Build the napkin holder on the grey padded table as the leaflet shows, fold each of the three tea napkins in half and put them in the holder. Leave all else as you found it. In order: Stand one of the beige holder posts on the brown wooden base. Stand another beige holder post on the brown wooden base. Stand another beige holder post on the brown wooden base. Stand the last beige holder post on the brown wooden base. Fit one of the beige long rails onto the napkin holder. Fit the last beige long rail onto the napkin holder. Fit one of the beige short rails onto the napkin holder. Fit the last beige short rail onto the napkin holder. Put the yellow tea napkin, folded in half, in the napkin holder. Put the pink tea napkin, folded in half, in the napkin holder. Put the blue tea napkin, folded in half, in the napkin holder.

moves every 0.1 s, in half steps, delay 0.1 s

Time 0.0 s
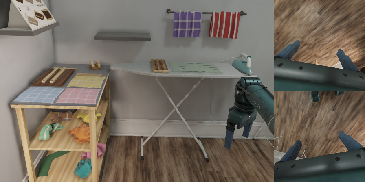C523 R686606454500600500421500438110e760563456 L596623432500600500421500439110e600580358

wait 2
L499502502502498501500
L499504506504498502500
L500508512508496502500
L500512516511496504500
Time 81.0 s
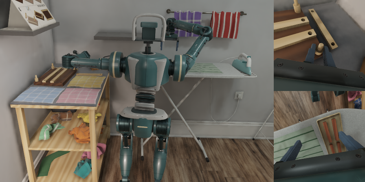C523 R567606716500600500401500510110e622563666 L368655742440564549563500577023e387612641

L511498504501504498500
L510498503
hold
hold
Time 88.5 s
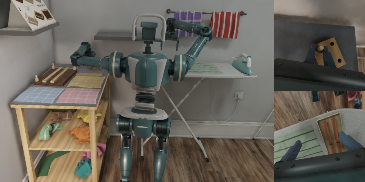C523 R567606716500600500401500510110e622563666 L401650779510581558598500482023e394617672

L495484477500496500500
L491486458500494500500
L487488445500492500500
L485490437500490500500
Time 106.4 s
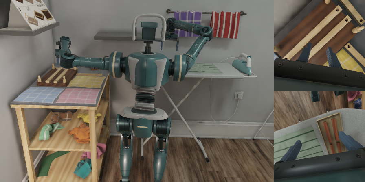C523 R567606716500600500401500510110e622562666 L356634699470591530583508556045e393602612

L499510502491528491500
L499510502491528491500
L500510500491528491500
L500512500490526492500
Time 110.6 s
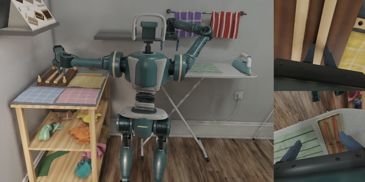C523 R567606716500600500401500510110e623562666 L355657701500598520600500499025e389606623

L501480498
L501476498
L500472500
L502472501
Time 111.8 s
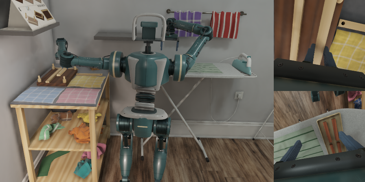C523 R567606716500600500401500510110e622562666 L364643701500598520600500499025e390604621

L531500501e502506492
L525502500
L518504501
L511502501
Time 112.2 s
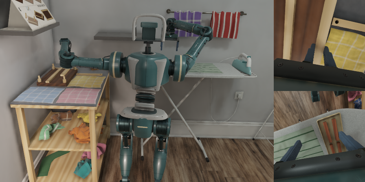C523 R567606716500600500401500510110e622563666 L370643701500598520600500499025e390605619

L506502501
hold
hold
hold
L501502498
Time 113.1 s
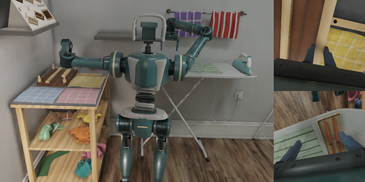C523 R567606716500600500401500510110e622563666 L371644701500598521600500500025e391604618

L500506500
L500506500
L500506500
L500506500
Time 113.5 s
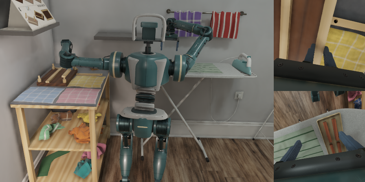C523 R567606716500600500401500510110e622563666 L371645701500598520600500499025e391604618

L500508500
L498508499
L499508497
L501506498
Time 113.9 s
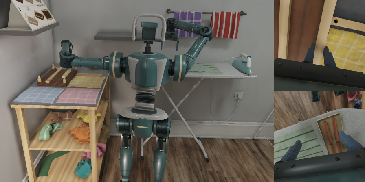C523 R567606716500600500401500510110e622563666 L371647701500598521600500499025e391604618

L500508500
L500508500
L500506500
L500506500
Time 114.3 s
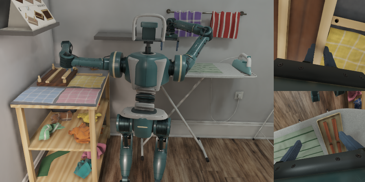C523 R567606716500600500401500510110e622563666 L371648701500598520600500499025e391604618

L500508500
L498508499
L498510499
L499510497
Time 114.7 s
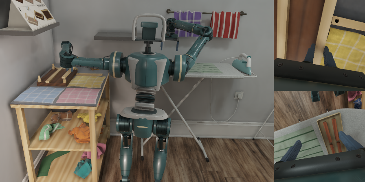C523 R567606716500600500401500510110e622563666 L371649702500598520600500499025e391604618

L501510498
L499510497
L499512497
L498514499
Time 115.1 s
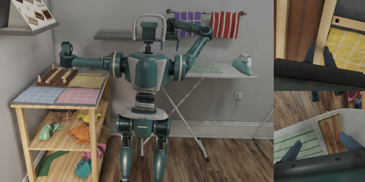C523 R567606716500600500401500510110e622563666 L371649701500598521600500499025e391604618

L498516499
L498518499
L499522497
L499524497
L498526499
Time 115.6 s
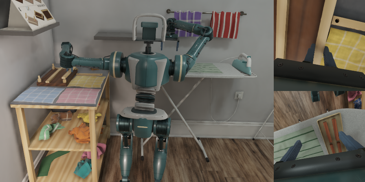C523 R568606715500600500401500510110e622563666 L371650702500598522600501499025e391604617

L497502501500500500500
L498502499498500499500
hold
hold
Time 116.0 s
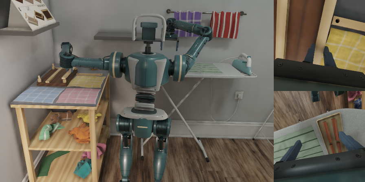C523 R567606716500600500401500510110e622563666 L371650701500597522600500499025e391604617

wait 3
L501504498496500498500
L501508498
L501510498498500499500
L501514498
L500516500
L500520500
L500522500500500500500
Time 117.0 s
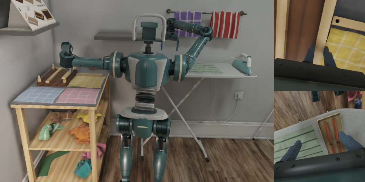C523 R567606715500600500401500510110e622563666 L371650701500597522600500499025e391604617

L500526500
L500528500
L500526500
L500526500
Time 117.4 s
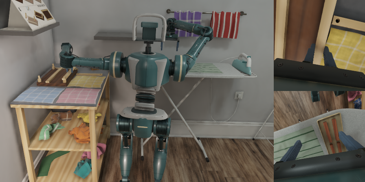C523 R568606715500600500401500510110e622563666 L371651701499597524600501500025e391604616

L500530500498500499500
L500532500
L500534500
hold
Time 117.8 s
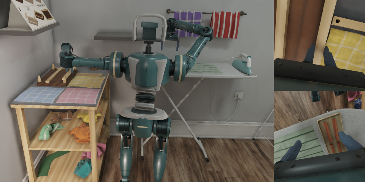C523 R568606715500600500401500510110e622563666 L371651701499597525600501500026e392604616

hold
hold
L500524500
L500518500
L500512500494502499500
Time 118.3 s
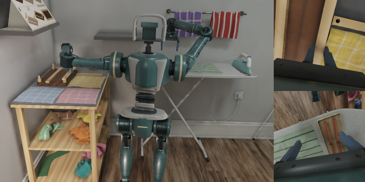C523 R568606715500600500401500510110e622563666 L371651701499597525600501500025e392604616

L500508500
L500502500
L500500500496500500500
L500498500
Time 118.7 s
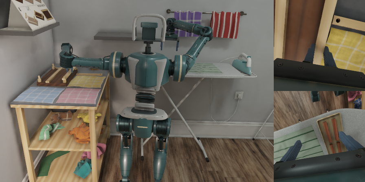C523 R567606716500600500401500510110e622563666 L371651701500597523600500500025e392604616

L500496500
hold
L500496500498502499500
hold
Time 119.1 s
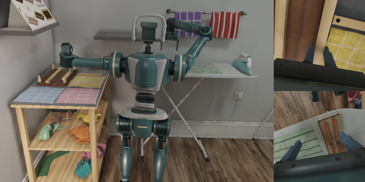C523 R567606716500600500401500510110e622563666 L371651701500598522600500500025e391604617

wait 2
L500502500
L500506500
L500510500
L498510499
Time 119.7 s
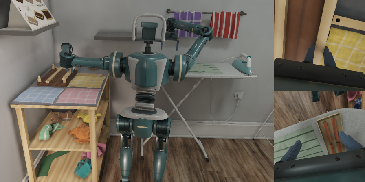C523 R567606716500600500401500510110e622563666 L371651701501598521600500499025e391604617

L498510499500500500500
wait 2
L498508499500500500519
L498504499
hold
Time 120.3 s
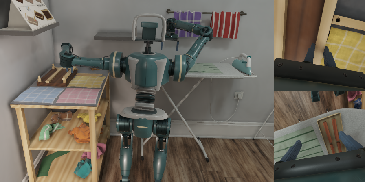C523 R567606715500600500401500510110e622563666 L371651701500598521600500499026e391604617

R500500500 L500496500
L500490500
L500484500
L500478500
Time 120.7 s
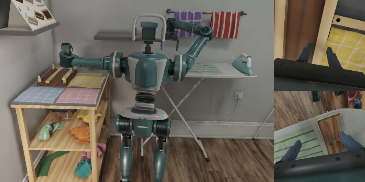C523 R567606716500600500401500510110e622563666 L371651701500598521600500499044e391604617

L500472500
L497472501
L496478500e497506505
L496488500
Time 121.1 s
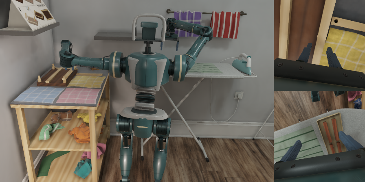C523 R567606716500600500401500510110e622563666 L371645701500598521600500499044e391603618

hold
hold
hold
L496500500
L487500499
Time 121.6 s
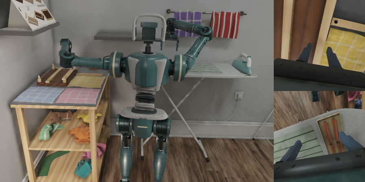C523 R567606716500600500401500510110e622563666 L370644701500598521600500499044e391604618

L475500500
L463500500
L453500499502500501500
L445500500
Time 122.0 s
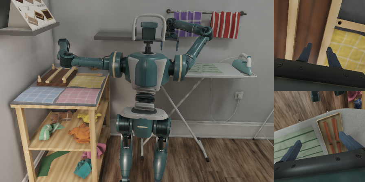C523 R567606716500600500401500510110e622563666 L365644701501598521600500499044e390604620

L445500500
L445500500
L446502498502500501500
L448506499
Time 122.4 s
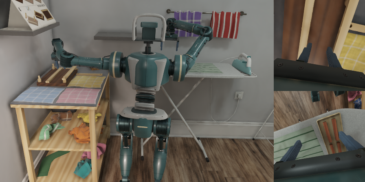C523 R567606716500600500401500510110e622563666 L353644702500598522600500499044e389605625

L454514500
L463520500
L473524499
L482526499
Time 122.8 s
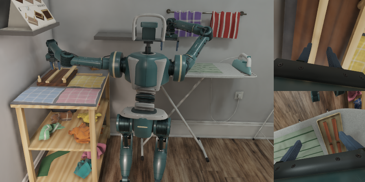C523 R567606716500600500401500510110e622563666 L343646702500597523600500499044e388606630

L491526500
L497522501
L500512500
L500508500
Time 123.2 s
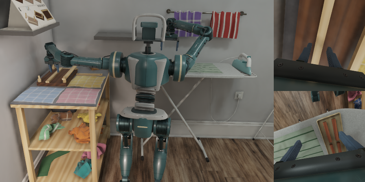C523 R567606716500600500401500510110e622563666 L341651702500597523600500499044e388606631

hold
hold
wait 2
L500502500
L500504500
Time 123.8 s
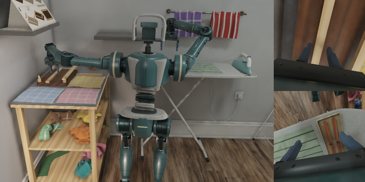C523 R567606716500600500401500510110e622563666 L341653702500597523600500499044e388606630

L500508500
L500510500
L498510499
L498510499e500506500
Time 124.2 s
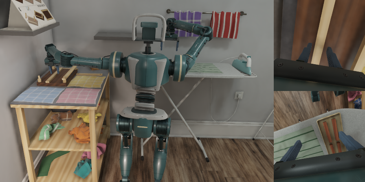C523 R567606716500600500401500510110e622563666 L341655702500597523600500499044e388606630

L500510500e497510501
L500508500e497508501
Le499500502
L500504500
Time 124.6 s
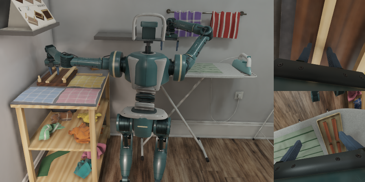C523 R567606716500600500401500510110e622562666 L341656702500597523600500499044e388608630

hold
hold
hold
L500500500500500500467
hold
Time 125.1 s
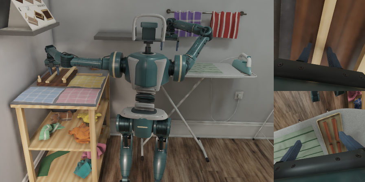C523 R567606716500600500401500510110e622563666 L341657702500597523600500499044e388608630

hold
hold
hold
hold
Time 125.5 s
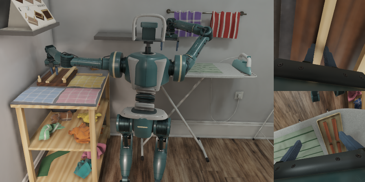C523 R567606716500600500401500510110e622563666 L341657702500597523600500499025e388608630

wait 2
L500498500
L500494500
L500486500
L500480500
L500474500
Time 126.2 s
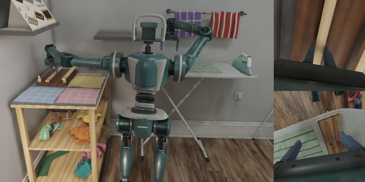C523 R567606716500600500401500510110e622563666 L341655702500597523600500499025e388608630

L500472500
L497472501
L493472501
L487472499
